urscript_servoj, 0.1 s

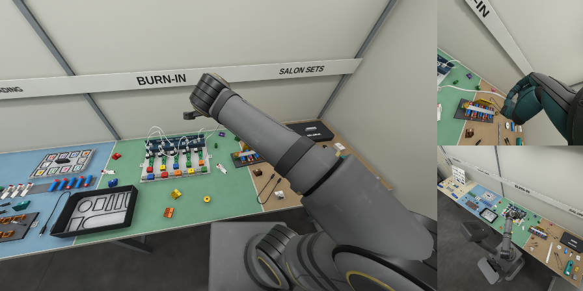R joints -38 -16 2 103 -45 71 56, 401 124 398, 16 -21 -96, 96 -21 21, 0, tips 15 31 90, 16 44 91, 5 38 53. Torso joints 548. Base. Head 0 48. Camera 18 160 699, 67 0 -74, 0 -100 0
servoj([-0.6596, -0.2811, 0.0267, 1.8029, -0.7883, 1.2367, 0.9794])
rq_move(255)
set_thumb([0.015, 0.031, 0.090])
set_index([0.016, 0.044, 0.091])
set_middle([0.005, 0.038, 0.053])
set_torso([0.548])
set_base([0.000, 0.000, 0.0000])
set_head([0.0001, 0.8391])

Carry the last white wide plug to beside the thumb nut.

servoj([-0.6591, -0.2842, 0.0247, 1.8049, -0.7871, 1.2347, 0.9776])
rq_move(254)
set_thumb([0.016, 0.039, 0.086])
set_index([0.018, 0.036, 0.087])
set_base([-0.017, 0.045, 0.0853])
